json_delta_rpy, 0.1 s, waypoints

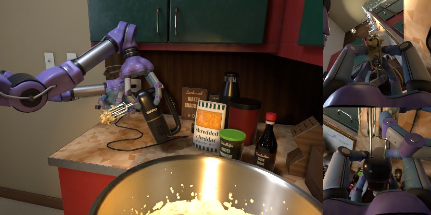R 760 -138 203, 15 -29 -95, 87 49 -1, 78, tips 0 -41 176, 42 -2 177, -2 56 179, -50 2 179. L 658 -91 168, -36 -92 -17, -23 26 -94, 31, tips 0 31 175, 24 -4 173, 3 -19 171, -22 3 172. Camera 417 -916 433, 45 85 -28, 88 -47 1

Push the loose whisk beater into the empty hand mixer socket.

{"right": {"position": {"x": -0.4, "y": 0.8, "z": 3.0}, "rotation": {"roll": 0.3, "pitch": -0.3, "yaw": 0.0}, "grip": 0.33, "thumb": {"thumb_x": 0.0, "thumb_y": 26.5, "thumb_z": -12.6}, "index": {"index_x": -37.0, "index_y": 3.1, "index_z": -19.6}, "middle": {"middle_x": 0.2, "middle_y": -48.1, "middle_z": -21.9}, "ring": {"ring_x": 45.2, "ring_y": -3.0, "ring_z": -23.0}}, "left": {"position": {"x": -1.2, "y": -0.8, "z": 1.0}, "rotation": {"roll": 0.0, "pitch": -0.2, "yaw": 0.0}, "grip": 0.40, "thumb": {"thumb_x": 0.0, "thumb_y": 13.0, "thumb_z": 2.9}, "index": {"index_x": 31.2, "index_y": 5.7, "index_z": 5.6}, "middle": {"middle_x": -3.7, "middle_y": -37.1, "middle_z": 7.4}, "ring": {"ring_x": -20.2, "ring_y": -2.5, "ring_z": 5.9}}}
